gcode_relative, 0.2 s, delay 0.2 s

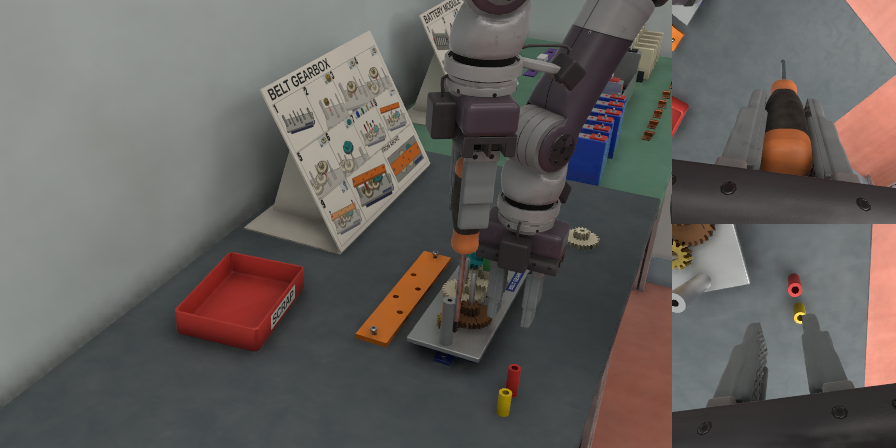R 295 211 982, 1 1 -100, -100 0 -1, 31. L 322 356 1181, 0 -1 -100, -53 85 0, 30. Base. Camera 127 1055 1541, 38 -79 -47, -90 -45 2

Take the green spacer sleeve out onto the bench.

T1 G91 G1 X18.7 Y-42.1 Z-0.7
T2 G91 G1 X0.0 Y0.0 Z0.0 A0.0 B0.0 C0.0 S20.7
